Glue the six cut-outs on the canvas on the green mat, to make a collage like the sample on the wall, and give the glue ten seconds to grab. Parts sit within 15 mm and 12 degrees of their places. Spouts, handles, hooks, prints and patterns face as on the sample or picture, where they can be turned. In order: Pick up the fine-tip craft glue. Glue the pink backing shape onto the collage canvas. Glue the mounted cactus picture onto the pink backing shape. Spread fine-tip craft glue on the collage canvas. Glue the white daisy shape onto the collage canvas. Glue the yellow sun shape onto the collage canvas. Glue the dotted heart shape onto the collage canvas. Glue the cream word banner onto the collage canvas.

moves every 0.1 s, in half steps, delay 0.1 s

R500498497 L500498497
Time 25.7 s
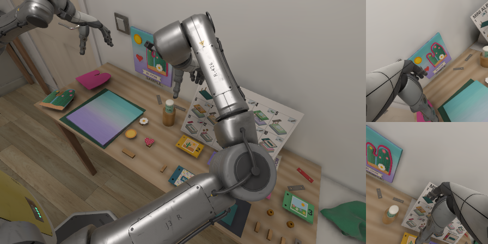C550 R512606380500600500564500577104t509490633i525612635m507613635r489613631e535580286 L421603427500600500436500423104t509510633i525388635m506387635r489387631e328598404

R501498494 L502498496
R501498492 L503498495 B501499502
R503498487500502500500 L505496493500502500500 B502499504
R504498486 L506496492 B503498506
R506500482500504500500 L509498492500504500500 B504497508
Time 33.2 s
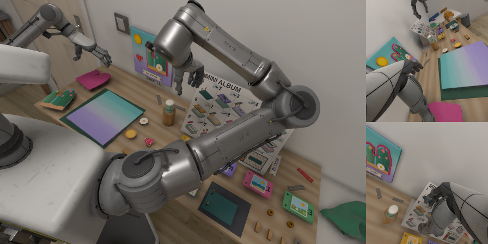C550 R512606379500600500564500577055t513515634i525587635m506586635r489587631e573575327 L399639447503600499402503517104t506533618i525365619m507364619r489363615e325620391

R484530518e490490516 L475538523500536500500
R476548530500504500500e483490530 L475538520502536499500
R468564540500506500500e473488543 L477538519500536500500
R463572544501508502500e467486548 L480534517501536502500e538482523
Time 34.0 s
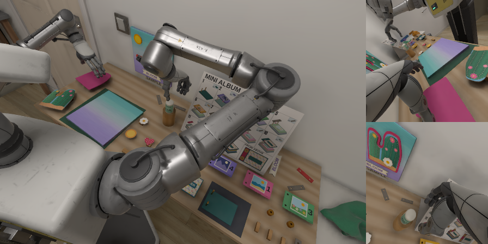C550 R502628393500600500569500572055t513515634i525587635m506587635r489587631e563571341 L390656456503600497423504564104t506533618i525365619m507364619r489363615e337617398

R491528508 L494526505e511490507
R497512500 L497512500e508494504
R500502497500500500500
hold
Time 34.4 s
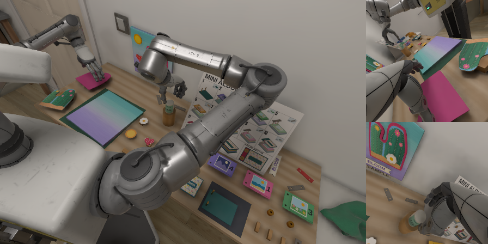C550 R499636396500600500570500571055t513515634i525587635m506587635r489587631e561575345 L388662458503600497426504567104t506533618i525365619m507364619r489363615e338615399

hold
hold
hold
L501496494
R501496494 L501494494
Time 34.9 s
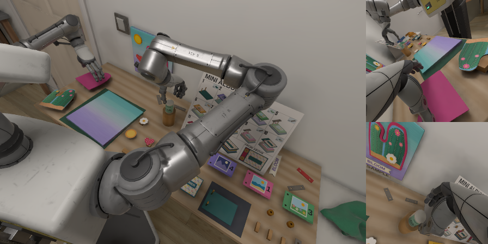C550 R499636396500600500570500571055t513515634i525587635m506587635r489587631e561575346 L388662458503600497426504567104t506533618i525365619m507364619r489363615e338615399

hold
R500498497
hold
L502500496
R500514497 L502510496
R500532497 L500526497
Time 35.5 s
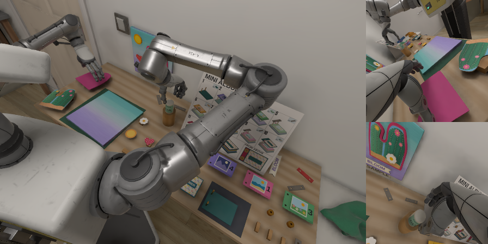C550 R499635396500600500570500571055t513515634i525587635m506587635r489587631e561575345 L388662458502600497426504567104t506533618i525365619m507364619r489363615e338615399

R502546499 L500536497
R502552499 L500540497
R500544497 L500534497
R499528496 L500524497
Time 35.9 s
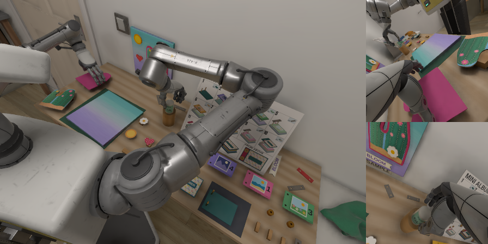C550 R500644396500600500570500571055t513515634i525587635m506587635r489587631e561580347 L388669458503600497426504567104t506533618i525365619m507364619r489363615e339618399

R499514496 L500510497502500499500
R500504497
hold
hold
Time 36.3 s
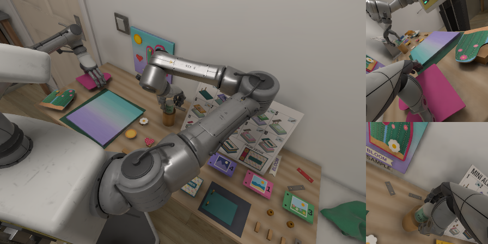C550 R499649396500600500570500571055t513515634i525587635m506587635r489587631e561582348 L388672458503600498426504567104t506534618i525365619m507364619r489363615e339620398

Rt500501500i500499500m500499500r500499500 Li500501501m500501501r500501501
Rt501504500i500496500m500495500r500495500 Li500505504m500505504r500505504
Ri500495500 Li500505504m500505504r500505504
Rt501504500i500495500m500495500r500495500 Li500505504m500505504r500505504
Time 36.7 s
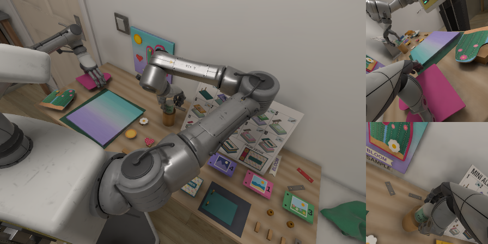C550 R499649396500600500570500571052t513517634i525585635m506585635r489586631e561582348 L388672458503600498426504567104t506534618i525366620m507366621r489365616e339620398

Rt501504500i500495500m500495500r500495500 Li500505504m500505504r500505504
Ri500495500m500495500r500495500 Li500505504m500505504r500505504
Rt501503500i500495500m500495500r500495500 Li500505504m500505504r500505504
Rt501503500i500495500m500495500r500495500 Li500505504m500505504r500505504
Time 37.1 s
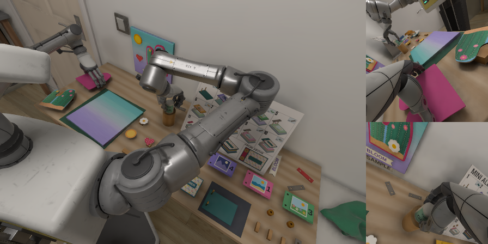C550 R499649396500600500570500571039t514522634i525578635m506577635r489578631e561582347 L388672458503600498426504567104t506534618i525374626m507374627r489373623e339620398

Rt501503500i500495500m500495500r500495500 Li500506504m500505504r500505503
Rt501503500i500495500m500495500r500495500 Li500506504m500506503r500505503
Rt500499500i501500500m500498500r500495500 Li500502501m500506503r500505503
Rt500504499i500499499m500500499r500496500 Lm500506503r500504503
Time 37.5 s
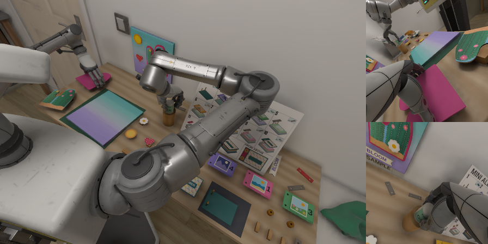C550 R499649396500600500570500571033t514523634i525573636m506572636r489573631e561582347 L388672458503600498426504567104t506534618i525378630m507379631r489378626e339620398

Rt501507499i500498499m500500499 Lm500502501r500505503
Rt500505500 Lt500497502i500507503m500500499r500506503
Rt500504500m500498500r500499500 Lt500495504i500508504r500502500
Lt499495504i500507503r500501500
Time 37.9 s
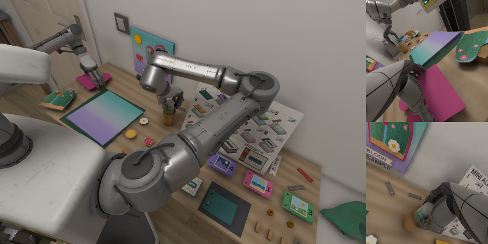C550 R499649396500600500570500571033t514524634i525574635m506573635r489569631e561582347 L388672458503600498426504567104t506534618i525379630m506382633r489383630e339620398

Rt500504499 Lt499495503m500501500
Lt499496502
Rt500505499 Lt499496502
Rt500505499 Lt499496502
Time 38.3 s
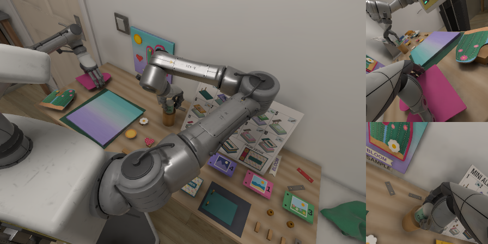C550 R499649396500600500570500571033t514524634i525574635m506573635r489568631e561582347 L388672458503600498426504567104t506533619i525380631m506382632r489383629e339620398

R499484498t500505499
R499466498t500505499
R499442498t500505499i499497499
R500422497t500506499i499496499m500497499r500499500
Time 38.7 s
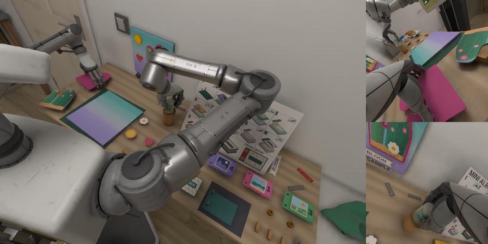C550 R499646396500600500570500571032t514525634i525574635m506573636r489568631e561580347 L388672458503600498426504567104t506533619i525380631m506382632r489383629e339620398

R496410498t500506499
R492410499t500506499i500496500e487434490
R463432502t500506499e463428512
R427458506t500506499e435436541
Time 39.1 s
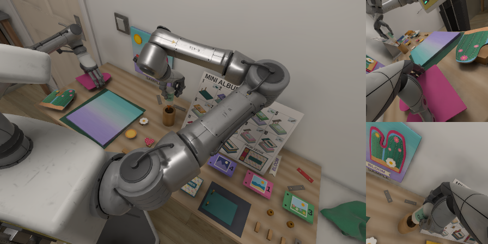C550 R498626396500600500570500571032t514525634i525573635m506572635r489567631e558565346 L388672458503600498426504567104t506533619i525380631m506382632r489383629e339620398

R402488511e416458565
R397510513e406468568
R398526512e404488569
R401534510500498500500e403500565
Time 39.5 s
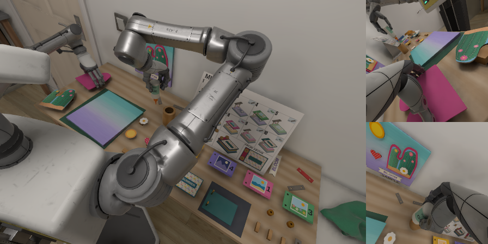C550 R481625398500600500570500571032t514525634i525573636m506572635r489567631e543558356 L388672458503600498426504567104t506533619i525380631m506383632r489383630e339620398

R404538510e398496556
R406540508e402506551
R407538510e406520547
R414538509
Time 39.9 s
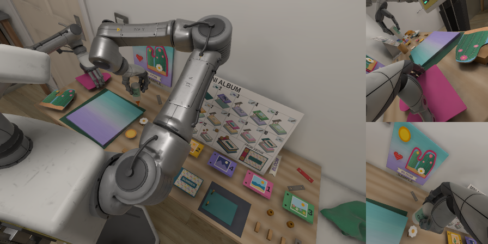C550 R460633401501600499570500572032t514525634i525573636m506572635r489567631e522557368 L388672458503600498426504567104t506533619i525380631m506383632r489383630e339620398

R433528507
R456518503 Lt499496503i499505502
R477508501
hold
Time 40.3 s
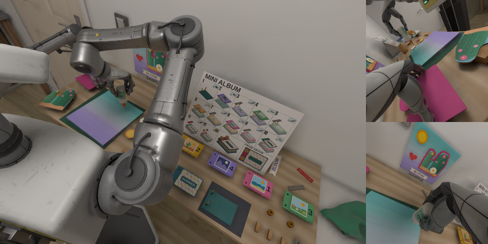C550 R444640403501600499570500572032t514525634i525573636m506572635r489567631e506562375 L388672458503600498426504567104t506533619i525380631m506383632r489383630e339620398

hold
Rt500506499
Rt500506499
R502506499t500506499 Lt499497502
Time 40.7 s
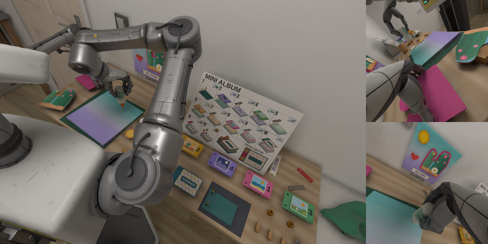C550 R443640403500600500570500572032t514525634i525573636m506572635r489567631e506562375 L388672458503600498426503567104t506533619i525380631m506383632r489383630e339620398

R503518500501502502500t500506499 Lt499497502
R503526500t500506499 Lt499497502
R502526499t500506499 Lt499496502
R500522497t500506499 Lt499496502m500501501
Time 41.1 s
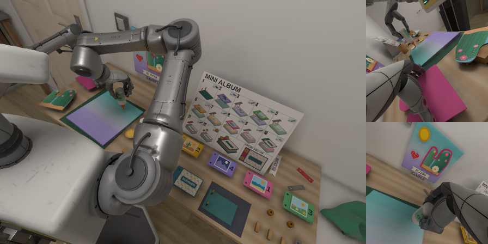C550 R444644403500600500570500571032t514525634i525573636m506572635r489567631e506565376 L388672458503600498426504567104t506533619i525380631m506383632r489383630e339620398

R500516497t500506499 Lt499496502
R502508499t500506499 Lt499497502
R502500499t500506499 Lt499497502
R495488494t500506499 Lt499497502
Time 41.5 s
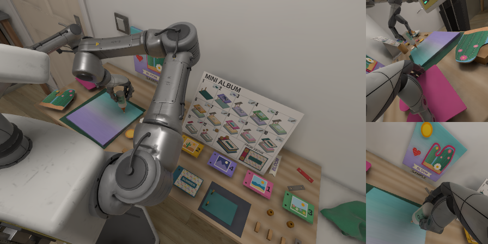C550 R443647403500600500570500571032t514525634i525573636m506572635r489567631e505567376 L388672458503600498426504567104t506533619i525380631m506383633r489383630e339620398

R483476488t500506499 Lt499497502
R458476478t500506499i499496499 Lt499497502
R431484467t500506499e426476502 Lt499497502
R414494460t500506499e403474500 Lt499497501
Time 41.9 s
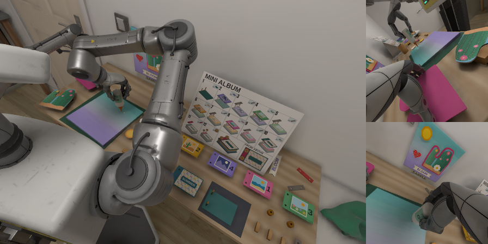C550 R439644401500600500570500571032t514525634i525573636m506572635r489567631e501565376 L388672458503600498426504567104t506533619i525380631m506383633r489383630e339620398

R411498459t500506499 Lt499497501
R426504465500500500500t499506499 Lt499497502
R450510474t499506499 Lt499496502i500505502
R474514485t499506499 Lt499496502
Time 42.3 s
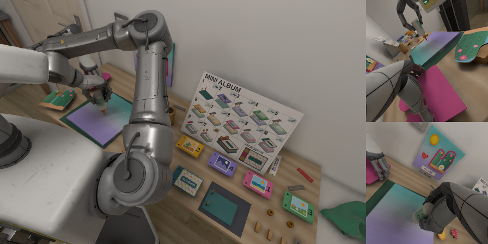C550 R420644393501600500571499571032t514524634i525573636m506572635r489567631e480563376 L388672458503600498426504567104t506533619i524380631m506383633r489383630e339620399

R492516494t499506499 Lt499497502
R500512497t499506499 Lt499496502
R503502497t499506499 Lt499497502
R509488492t499506499 Lt499497502
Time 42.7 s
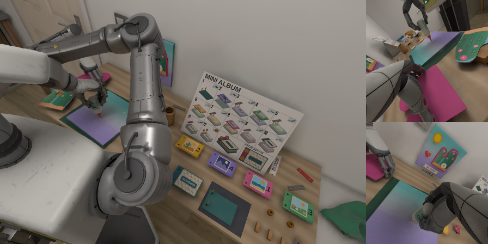C550 R418647392500600500571500571032t514524634i525573636m506572635r489567631e478564377 L388672458503600498426504567104t506533619i525380631m506383633r489383630e339620399

R520476486t499506499e515474493 Lt499496502
R542476470t499506499e527454485 Lt499496502
R565486453t499506499e547458487 Lt499497502
R568498451t499506499 Lt499497502
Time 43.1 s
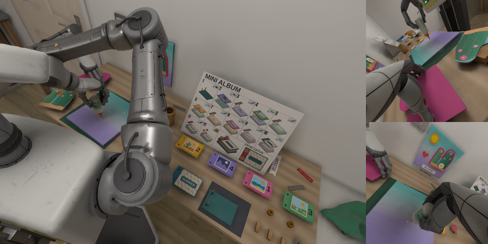C550 R422644389500600501570500571032t514524634i525573636m506572635r489567631e481559375 L388672458503600498426504567104t506533619i525380631m506383633r489383630e339620398

R556508461t499506499 L502502496t499497502
R530516477t499506499 Lt499496502m500500499
R509518489t499506499 Lt499496502
R502512496t499506499 Lt499495503
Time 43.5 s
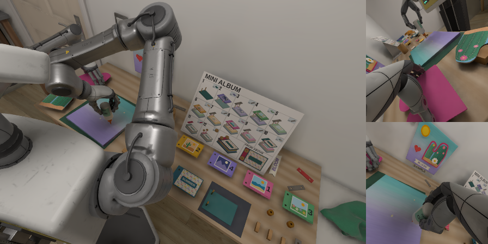C550 R433645381500600501570500571032t514524634i525573636m506572635r489567631e489556374 L388672458503600498426504567104t506534619i525380632m506383633r489384630e339620398

Rt499506499 L500500497t499495503
R502492499t499506499 L500490497t499496502i500504501r500501500
R502482499t499506499 L500478497t499496502
R500476497t499506499 L500466497t499495503i500505502m500501501
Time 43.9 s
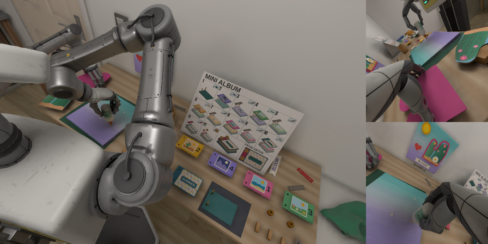C550 R433647381500600500570500571032t514524634i525573636m506572635r489567631e489557375 L388672458503600498426504567104t506532619i525381632m506383632r489384630e339620398

R502478496t499506499 L502460496t499497502i500504502
R502484496t499506499i500496499 L502470496t499498501m500501501r500499500
Rt499506499 L503486497t499503501i500500501r500501501
Rt499506499 Lt500499503i500502501m500504502r500504502
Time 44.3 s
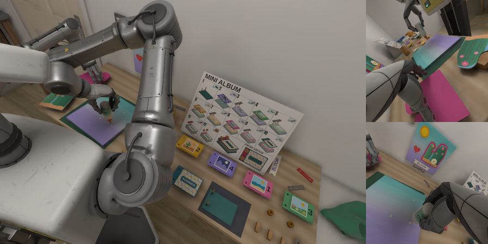C550 R433643381500600500570500571032t514524634i525573635m506572635r489567631e490555374 L388665458503600498426504567104t507528622i525387634m506384633r489384630e338617399

Rt499506499 Lt500498502i500504501
Rt499506499 Lt500496502i500505501m500504502r500505501
Rt499506499 Li500503501m500504501r500505500
Rt499507499 Lt500498500i500505500m500504500
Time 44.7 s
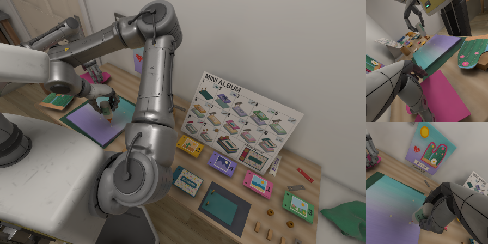C550 R433643381500600500570500571032t514524634i525573635m506572635r489567631e490555374 L388665458503600498426504567104t507526626i525391635m506388635r489389632e338617399

Rt499507499 Lt501497500i500505500m500505500r500504500
Rt499507499 Lt501495501m500505500r500505500
Rt499506499 Lt501495502i500504500m500505500
Rt499506499 Lt501495503i500505500m500505500r500505500
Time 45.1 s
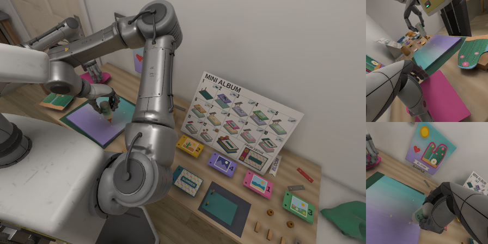C550 R433643381500600500570500571032t514524634i525573635m506572635r489567631e490555374 L388665458503600498426504567104t508520627i525396635m506394635r489396631e338617399

Rt499506499 Lt501495503i500505500m500505500r500505500
Rt499506499 Lt501495503i500505500m500505500r500505500
Rt499506499 Lt501495503i500505500m500505500r500505500
Rt499506499 Lt501495503i500505500m500505500r500505500
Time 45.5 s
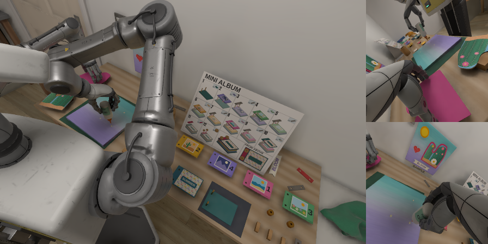C550 R433643381500600500570500571032t514524634i525573635m506572635r489567631e490555374 L388665458503600498426504567097t508515630i524402635m506400635r489401631e338617399

Rt499506499 Lt501495502i500505500m500505500r500505500
Rt499507499 Lt501495502i500505500m500505500r500505500
Rt499507499 Lt501495501i500505500m500505500r500505500
Rt499507499 Lt501494500i500505500m500505500r500505500
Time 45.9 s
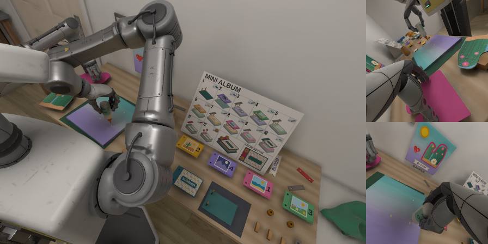C550 R433643381500600500570500571032t514524634i525573635m506572635r489567631e490555374 L388665458503600498426504567085t509509633i524409635m506407635r489408631e338617399

Rt499506499 Li500505500m500505500r500505500
Rt499506498 Lt501496500i500505500m500505500r500505500
Rt499506498 Lt501495500i500505500m500505500r500505500
Rt499507499 Lt501494500i500505500m500505500r500505500
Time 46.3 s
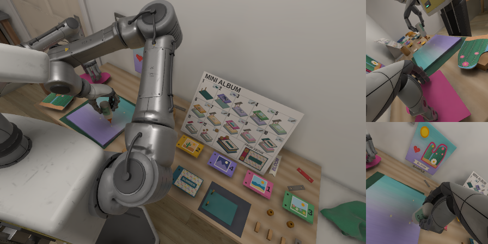C550 R433643381500600500570500571032t514524634i525573635m506572635r489567631e490555374 L388665458503600498426504567072t510502634i524415635m506413635r489414631e338617399

Rt498506499 Lt501495500i500505500m500505500r500505500
Rt498506499 Lt501494500i500505500m500505500r499505500
Rt498507499 Lt501494500i500505500m500505500r499505500
Rt498507499 Lt501494500i500505500m500505500r500505500
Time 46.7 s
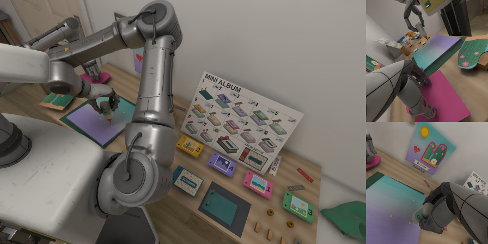C550 R433643381500600500570500571032t514524634i525573635m506572635r489567631e490555374 L388665458503600498426504567056t511494634i524423635m506420635r489421631e338617399

Rt498507499 Lt501493500i500505500m500505500r500505500
Rt498506499 Lt501493500i500505500m500505500r500505500
Rt498506499 Lt501493500i500505500m500505500r500505500
Rt498507499 Lt501493500i500505500m500505500r500505500
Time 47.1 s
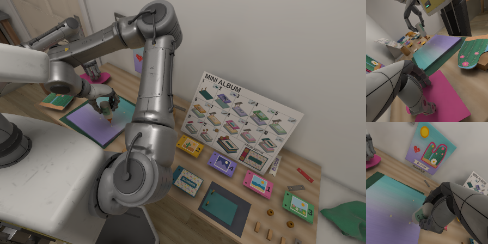C550 R433643381500600500570500571032t514524634i525573635m506572635r489567631e490555374 L388665458503600498426504567043t512487634i524428636m506426635r488427631e338617399

Rt498507499 Lt501494500i500505500m500505500r500505500
Rt498507498 Lt501494500i500505500m500505500r500505500
Rt498507498 Lt501494500i500506500m500505500r500505500
Rt498506498 Lt501495500i500506500m500505500r500505500
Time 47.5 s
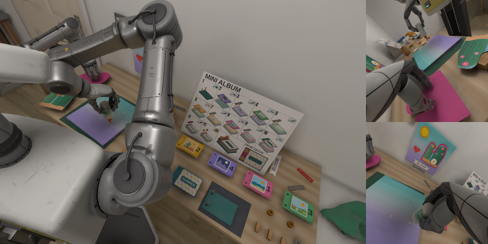C550 R433643381500600500570500571032t514524634i525573635m506572635r489567631e490555374 L388665458503600498426504567029t514479634i524435636m506432635r489434631e338617399

Rt498506499 Lt501495501i500506500m500505500r500505500
Rt498506499 Lt501495501i500506500m500505500r500506500
Rt498507499 Lt501494500i500505500m500505500r500506500
Rt498507499 Lt501492500m500505500
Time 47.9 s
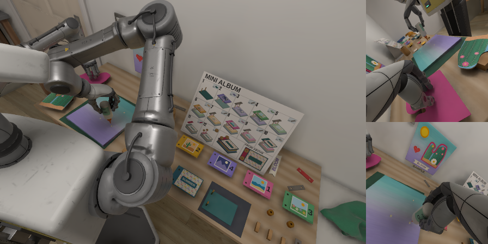C550 R433643381500600500570500571032t514524634i525573635m506572635r489567631e490555374 L388665458503600498426504567016t515472635i525442636m506439635r489440632e338617399

Rt498507499 Lt501493500m500505500
Rt498506499 Lt501494500
Rt498507499 Li500492500m500493500r500494499
Rt498507499 Lt500502500i500489501m501488501r500490500
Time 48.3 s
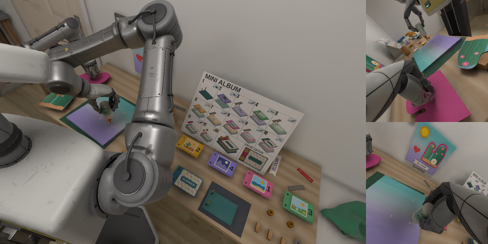C550 R433643381500600500570500571032t514524634i525573635m506572635r489567631e490555374 L388665458503600498426504567003t516464635i524445636m506445636r489444632e338617399

Rt498507499 Lt499506500i500486500m500491500r500486500
Rt498507499 Lt498509500i500489500m500488500r500492500
Rt498507499 Lt498511499i500491499m500488499r500489500
Rt498507498 Lt498511500i500489500m500487500r500487500
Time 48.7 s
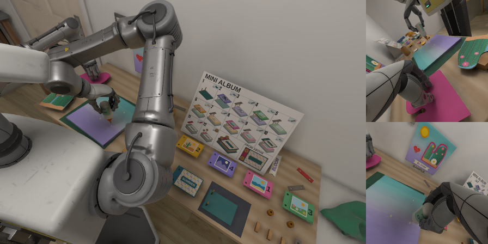C550 R433643381500600500570500571032t514524634i525573635m506572635r489567631e490555374 L388665458503600498426504567020t515468635i524431636m506432636r489431631e338617399

Rt498507498 Lt498511500i500487500m500489500r500487500
Rt498506498 Lt498511500i500487500m500489500r500489500
Rt498506499 Lt498511500i500488500m500489500r500489500
Rt498506499 Lt498511500i500489500m500489500r500489500
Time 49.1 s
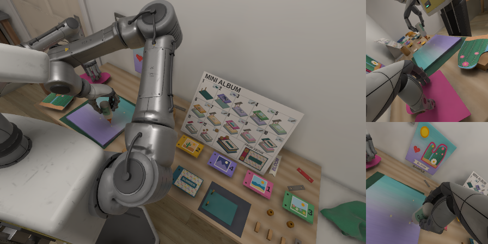C550 R433643381500600500570500571032t514524634i525573635m506572635r489567631e490555374 L388665458503600498426504567050t513482634i524416636m506416635r488416631e338617399

Rt498507499 Lt498511500i500490500m500489500r500489500
Rt498507499 Lt498510500i500490500m500489500r500489500
Rt498507499 Lt498510499i500490499m500490499r500489500
Rt498507499 Lt498510499i500490499m500490499r500489500
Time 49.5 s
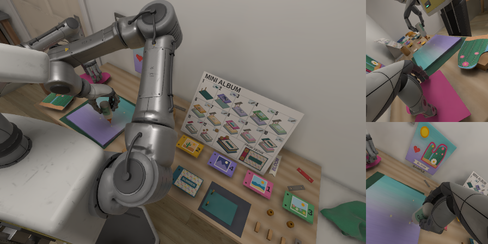C550 R433643381500600500570500571032t514524634i525573635m506572635r489567631e490555374 L388665458503600498426504567079t511496634i524402636m506401636r488401631e338617399

Rt498507499 Lt498510499i500490500m500490500r500490500
Rt498507499 Lt499511498i500490498m500489499r500490498
Rt498507499 Lt499510496i500490496m500489497r500490496
Rt498507499 Lt499508495i500489494m500491495r500489494
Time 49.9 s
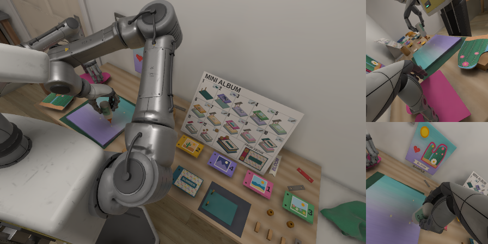C550 R433643381500600500570500571032t514524634i525573635m506572635r489567631e490555374 L388665458503600498426504567104t509510633i525388635m507388635r488387631e338617399

Rt498507498 Lt499511495m500490493r500490494
Rt498507498 Lt498513494i500490493m500490493r500491494
Rt498506498 Lt499513493i500490492m500493494r500491493
Rt498506499 Lt499511491i500489491m500493494r500490492
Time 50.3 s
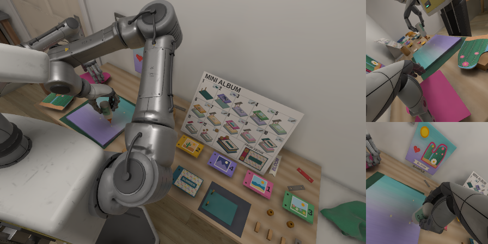C550 R433643381500600500570500571032t514524634i525573635m506572635r489567631e490555374 L388665458503600498426504567104t507525626i525374626m507373626r488373623e338617399

Rt498506499 Lt499512490i500489491m500492493r501489491
Rt498507499 Lt498517488i500489490m500489491r500489490
Rt498507499 Lt498520488r500494494
Rt498507499 Lt498521488i500496496m500493494r500496496
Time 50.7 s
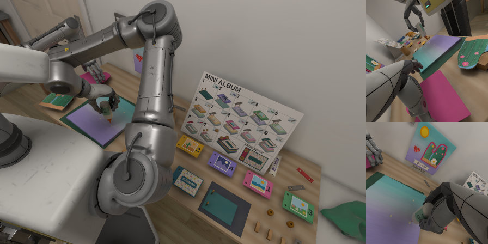C550 R433643381500600500570500571032t514524634i525573635m506572635r489567631e490555374 L388665458503600498426504567104t508518627i525362616m507364618r489361612e338617399

Rt498507499
Rt498507499
Rt498507499
Rt498507499
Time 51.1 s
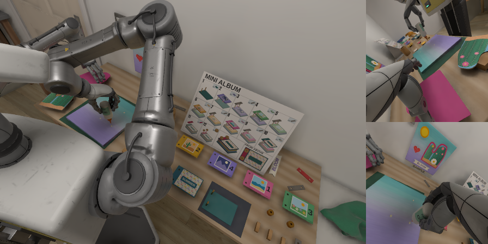C550 R433643381500600500570500571032t514524634i525573635m506572635r489567631e490555374 L388665458503600498426504567104t506539615i525358612m507357612r489357609e338617399

Rt498507499 L499502498t500498501i500503504m500504504r500504504
Rt498507498 L494510502501504502500t500496503i500505505m500505505r500506505
Rt498507498 L493518504t500495503i500505505m500505505r500506505
Rt498506499 L497524503t500498502i500502501m500501500
Rt498506499 L500526497498500501500t500495503i500503501m500501500
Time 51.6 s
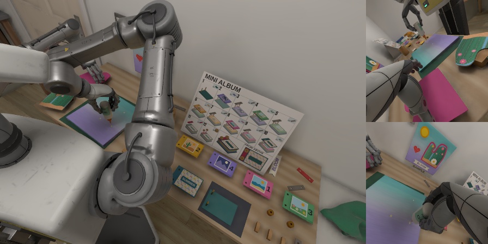C550 R433643381500600500570500571032t514524634i525573635m506572635r489567631e490555374 L387668459503600498427503568104t506535618i525363617m507362617r489363614e340618399

Rt498507499 L502520496t500499500i500501500
Rt498507499m500498500 L502512496t499497502i500502502m500502502r500500501
Rt498507499 Lt499497502i500502502
Rt498507499 Lt500501499i500500501m500501502
